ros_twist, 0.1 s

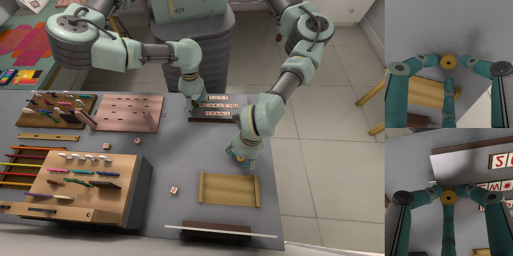R 342 -52 48, -1 0 -100, 80 60 -1, 22, tips 0 -19 146, 16 10 145, -17 9 145. L 599 74 33, 0 0 -100, -59 81 0, 39, tips 0 27 147, 24 -14 147, -24 -14 147. Base. Camera 794 -93 640, -49 3 -87, 17 98 -7

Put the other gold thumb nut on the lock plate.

right_twist: {linear: {x: 0.000, y: 0.000, z: 0.000}, angular: {x: 0.00, y: 0.00, z: 0.00}}
right_gripper: {position: 0.007}
right_thumb: {thumb_x: 0.000, thumb_y: 0.000, thumb_z: 0.000}
right_index: {index_x: 0.000, index_y: 0.000, index_z: 0.000}
right_middle: {middle_x: 0.000, middle_y: 0.000, middle_z: 0.000}
left_twist: {linear: {x: -0.006, y: 0.000, z: -0.041}, angular: {x: 0.00, y: 0.00, z: 0.00}}
left_gripper: {position: 0.038}
left_thumb: {thumb_x: 0.000, thumb_y: -0.020, thumb_z: 0.000}
left_index: {index_x: -0.020, index_y: 0.016, index_z: 0.000}
left_middle: {middle_x: 0.021, middle_y: 0.010, middle_z: 0.000}
cmd_vel: {linear: {x: 0.000, y: 0.000}, angular: {z: 0.00}}
